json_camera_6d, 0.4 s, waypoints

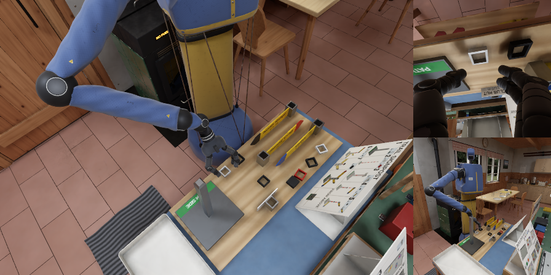R 89 139 1190, 44 76 47, 83 -54 10, 67, tips 0 -45 177, 15 44 178, -15 44 178. Base. Camera 1922, -10 -52 -85
{"arm": {"position": [0.089, 0.139, 1.190], "rotation": [-0.327, -0.347, 0.879, 0.834, -0.543, 0.096], "gripper": 0.067, "thumb": [0.000, -0.045, 0.177], "index": [0.015, 0.044, 0.178], "middle": [-0.015, 0.044, 0.178]}, "base": [0.000, 0.000, 0.000]}

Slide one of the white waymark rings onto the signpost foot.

{"arm": {"position": [0.090, 0.145, 1.198], "rotation": [-0.318, -0.332, 0.888, 0.833, -0.546, 0.094], "gripper": 0.057, "thumb": [0.000, -0.041, 0.177], "index": [0.015, 0.040, 0.178], "middle": [-0.015, 0.040, 0.178]}, "base": [0.000, 0.000, 0.000]}
